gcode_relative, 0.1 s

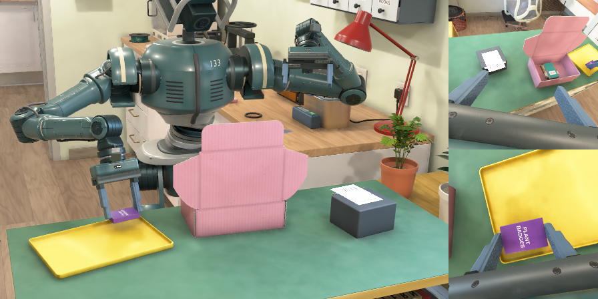R 521 -272 50, 41 11 -91, 28 -96 0, 68. L 352 264 308, 77 -30 -56, -38 -92 -4, 110. Base. Camera 1960 -426 697, -91 26 -32, 27 96 2

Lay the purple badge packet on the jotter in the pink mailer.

T1 G91 G1 X-4.3 Y20.9 Z12.1 A-0.2 B-0.8 C-0.5 S67.0
